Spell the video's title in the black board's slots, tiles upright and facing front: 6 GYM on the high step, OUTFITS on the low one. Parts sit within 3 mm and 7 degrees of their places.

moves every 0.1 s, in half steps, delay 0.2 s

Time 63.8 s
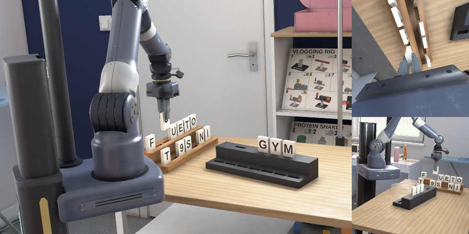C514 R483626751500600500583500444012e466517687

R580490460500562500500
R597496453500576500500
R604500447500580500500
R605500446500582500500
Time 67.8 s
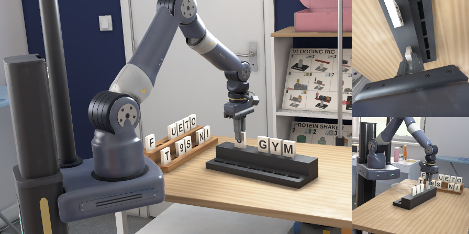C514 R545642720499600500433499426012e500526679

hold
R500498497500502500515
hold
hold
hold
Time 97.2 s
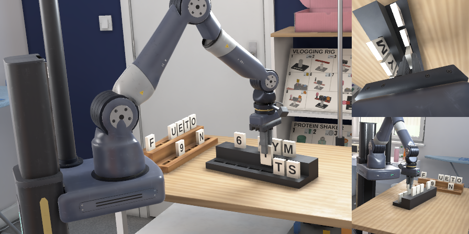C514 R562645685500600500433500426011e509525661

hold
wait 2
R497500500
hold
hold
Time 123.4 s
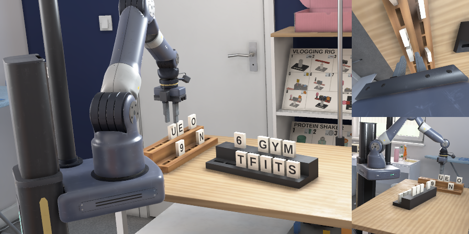C514 R488635762499600499585500447026e470525697

R500534497
R500524497
R500514497500500500474
R500506497
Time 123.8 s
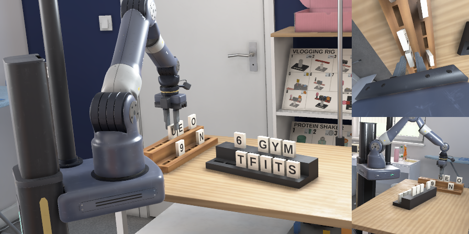C514 R488642762499600499584500447026e471528699

hold
hold
hold
hold
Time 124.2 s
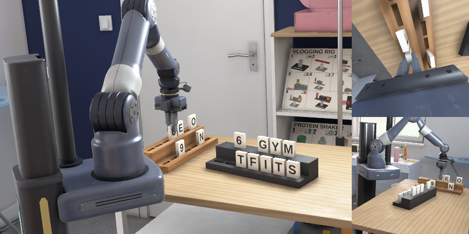C514 R488643761499600499584500447012e471529700

hold
R501488498
R501472498
R500448497
R500428497
R502422497500504500500
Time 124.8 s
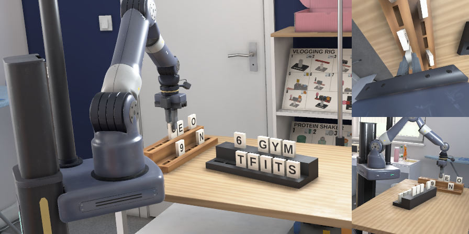C514 R488639761499600499584500447012e471528699

R507426490500508500500
R521446475500522500500
R535468459500538500500
R551488441500554500500
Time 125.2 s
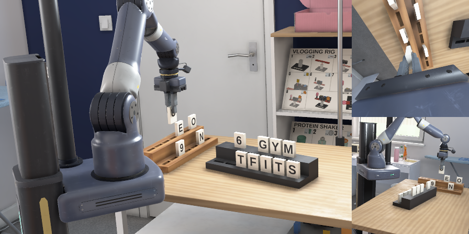C514 R489623760499600499582500442012e469521692

R564496428500566500500
R572498419500574500500
R576498417500576500500
R575502416498578499500
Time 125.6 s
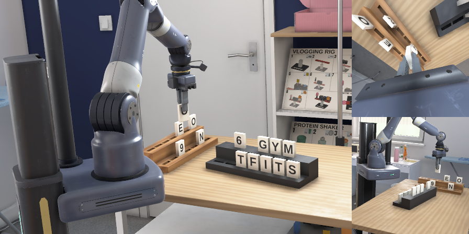C514 R501621747499600500550501413012e472516684

R574510418498578499500
R574530418498576499500
R575550416500576500500
R570570420500572500500
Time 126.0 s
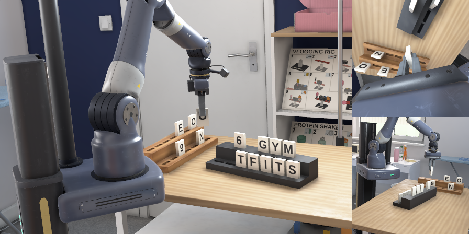C514 R517623730499600500493500400012e478513675

R562578429498566499500
R549572444500552497500
R535558459500536497500
R521540475500522497500
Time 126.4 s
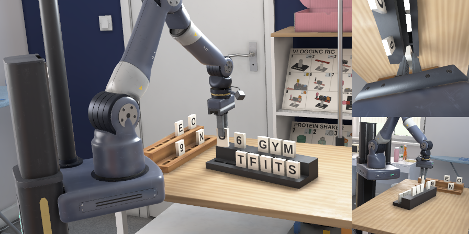C514 R532638714498600500444499417012e490517673

R508524489500510500500
R501510496500504500500
hold
R500500497
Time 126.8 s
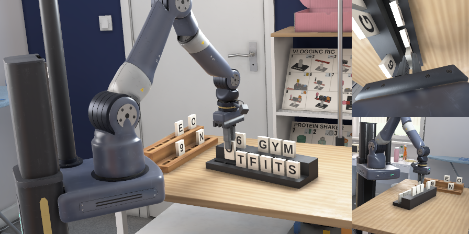C514 R536646709499600500433499426012e496521674

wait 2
R498498499
hold
R498502499502498501500
R497508500
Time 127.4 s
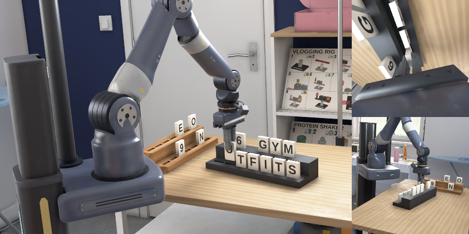C514 R536647709499600500433499426012e497522675

R498510499
R498510499
R498510496
R500508497
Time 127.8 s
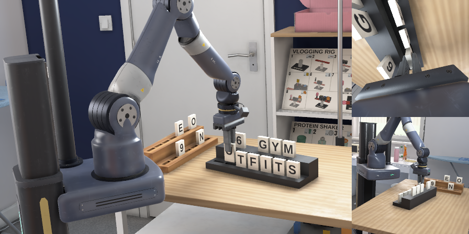C514 R535648709499600500433500426012e498522675

R500508497
R498508499
R498508499
R498510499
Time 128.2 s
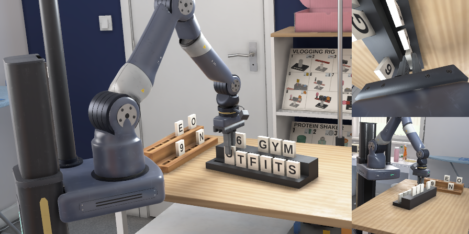C514 R535651709499600500433500426012e499524676

R500510497
R500508497
hold
hold
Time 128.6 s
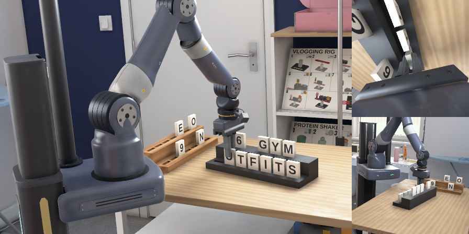C514 R535653709499600500433499426012e500525677

hold
R498500499500500500515
hold
hold
R501498498
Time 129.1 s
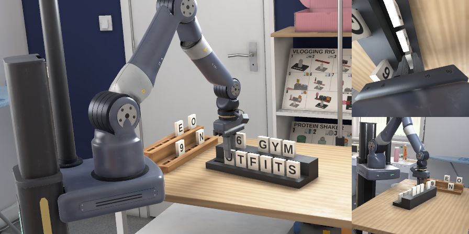C514 R535653709499600500433499426019e500525677

hold
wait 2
R498484499
R498466499
R496442502500498500500
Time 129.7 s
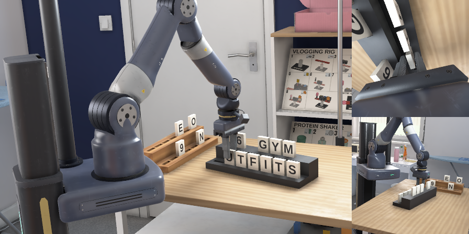C514 R535653709499600500433499426027e500525677

R494422511500492500500
R488420533500478500500
R478432556499464502500
R469458582499450502500
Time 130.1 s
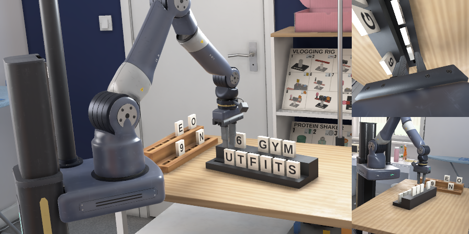C514 R535642711499600500435500424027e494519673

R463478604502438501500
R458494613502432501500
R458498613500430500500
R458500613500430500500
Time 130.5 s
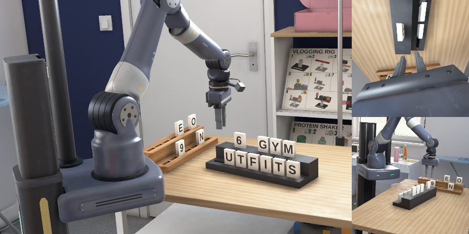C514 R529632728498600500466499406027e488519678

R459498616502430501500
R458498613502430501500
R458500613502430501500
R459500612503432500500
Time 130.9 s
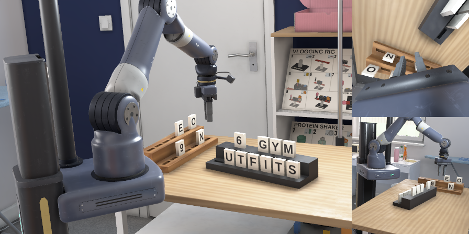C514 R520632753498600499519499402027e485528692

R462500609503432500500
R465498598502440501500
R472500579500452500500
R481506553501466498500
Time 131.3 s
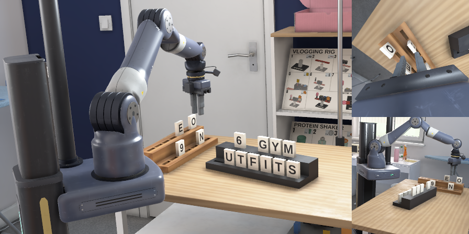C514 R511632778499600499566500425027e482542707

R487512530503480500500
R495508514
R498502503502498501500
hold
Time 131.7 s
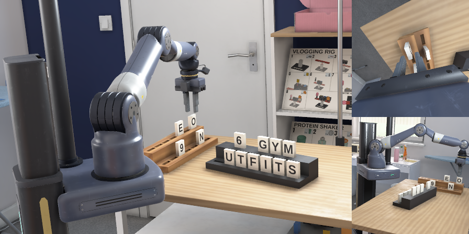C514 R507633791499600498584500445027e480554715

hold
hold
hold
R500508497
R500518497501500498500
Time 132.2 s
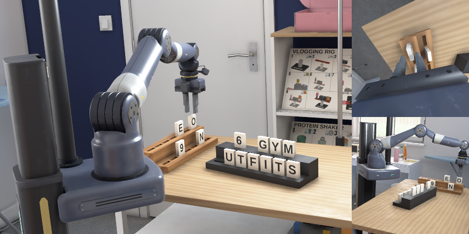C514 R507634792499600499584501446027e480555715

R500530497
R500534497
R500530500
R500520497500500500474
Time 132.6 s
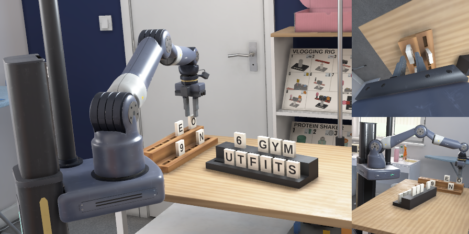C514 R507639792499600499584500446027e480556715

R500510497
hold
hold
hold
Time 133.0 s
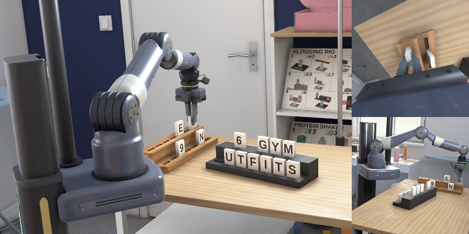C514 R507643792499600499584500446012e481559716

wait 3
R498486499
R500470497
R499452494500502500500
R501444486500506500500
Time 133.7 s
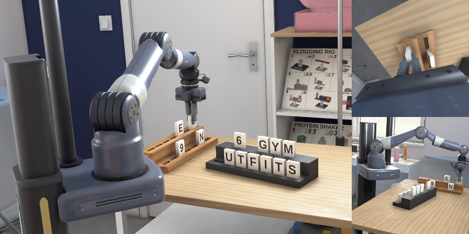C514 R507641792499600499584500446012e481558716

R508456466500520500500
R514474444500536500500
R522490417500554500500
R526494397500568500500
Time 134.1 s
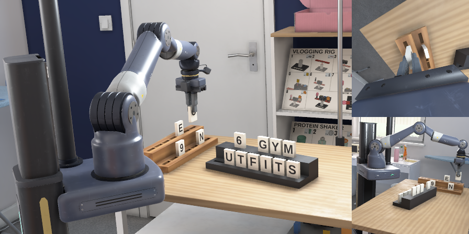C514 R508632787499600499578500437012e480550713

R529496387500574500500
R529498384500574500500
R531498381497576500500
R531498381497578500500
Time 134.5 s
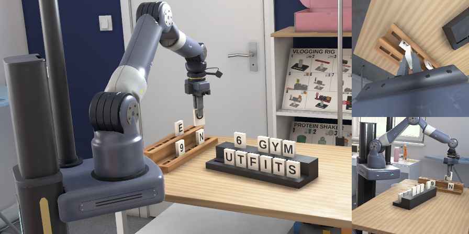C514 R514631766499600500538500407012e482534700

R531498381500578500500
R530498383500576500500
R528498389498572499500
R525504399498566499500
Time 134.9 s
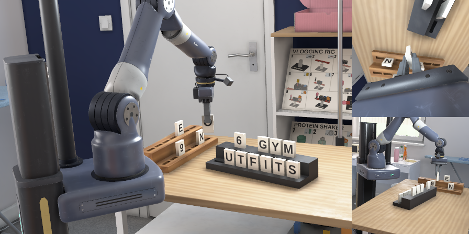C514 R521631740499600500480500402012e484522686

R522522417498554499500
R515540439499538502500
R509552464500522500500
R503556482498512499500
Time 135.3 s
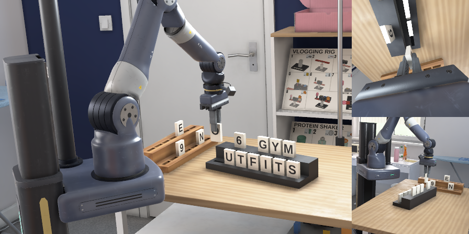C514 R526635720499600500439499421012e486516675

R499544494
R500528497
R500512497
hold
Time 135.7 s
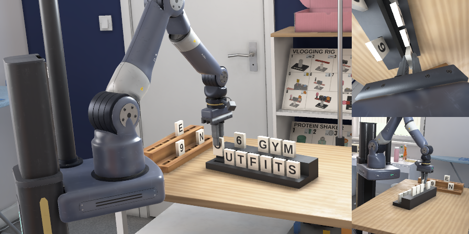C514 R527645717499600499433499426012e491520678

hold
hold
R498502499502500501500
R500506500504500501500
R500508500
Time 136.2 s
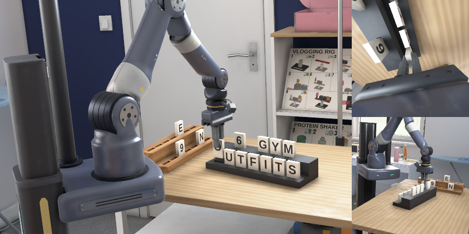C514 R527646717499600499433499426012e492521679

R500510497
R500510497
R500510497
R498510499
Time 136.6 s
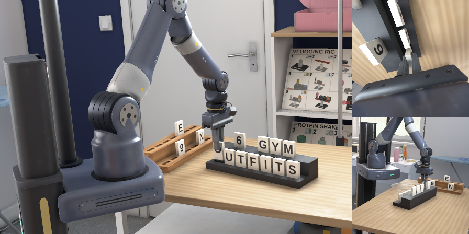C514 R527649717499600501433500426012e493522679

R498510499
R500508497
R501510498
R501510498
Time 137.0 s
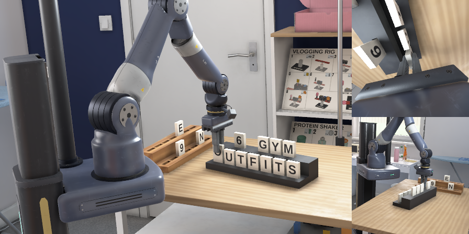C514 R526651717499600501433500426012e494524681

R500510500
R500506500
hold
hold
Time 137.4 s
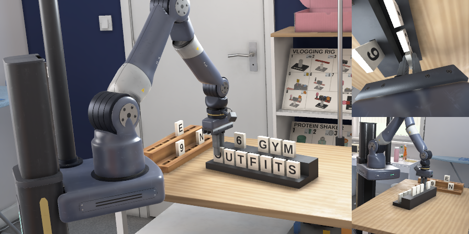C514 R526653717499600501433499426012e495525682

R501500498500500500515
hold
hold
hold
hold
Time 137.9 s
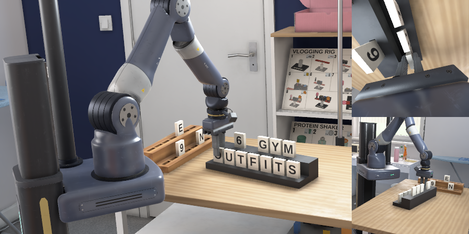C514 R527654717498600500433499426022e495525682

hold
R498488499
R498476499
R498456496
R498440493
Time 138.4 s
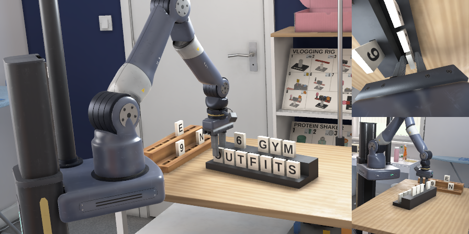C514 R527653717498600500433499426027e495525682

R496426482
R493416465
R488414442501500498500
R484414424501500498540
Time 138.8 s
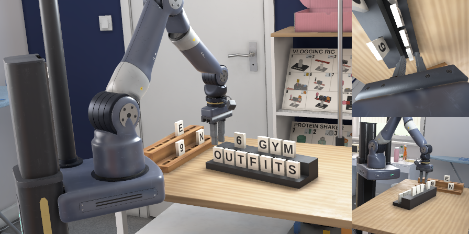C514 R526641716499600501433499426027e490518675

R481414411498500499540
R482416410498500499540
R485414419498500499540
R488418436499500502540
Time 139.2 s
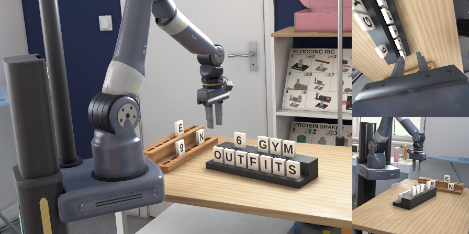C514 R523622701500600501433501426039e477507659

R492430457499500502540
R496446475497500500540
R498470489498500499536
hold
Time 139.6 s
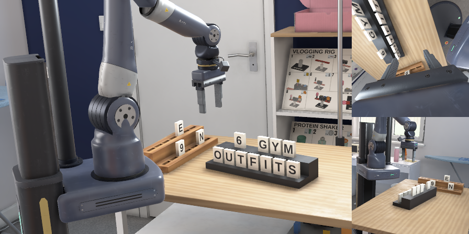C514 R520605687500600501433501426075e463501644

hold
hold
hold
hold
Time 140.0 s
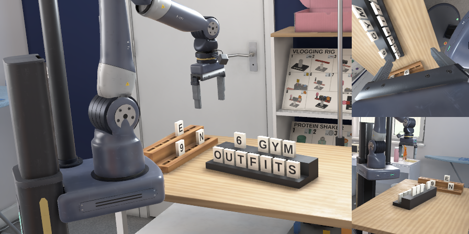C514 R520602686501600501433501426110e461501642

hold
R501500498
hold
hold
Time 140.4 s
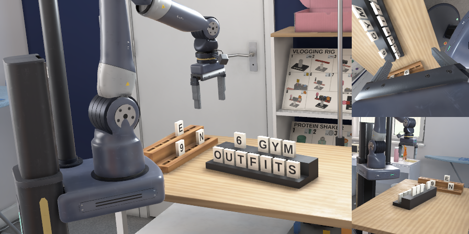C514 R520602686501600501433501426110e461501642

hold
hold
hold
